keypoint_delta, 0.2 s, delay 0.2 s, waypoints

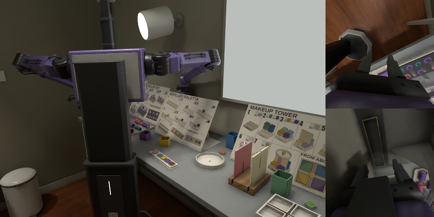R 147 428 1475, 2 100 0, -77 2 -63, 72. L -531 439 1369, 0 100 0, 3 0 100, 44. Base. Camera 570, -1 28 96, 100 4 0

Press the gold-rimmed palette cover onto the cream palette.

R503575500494502500494498500 L500500500501501500500501500 B500500500
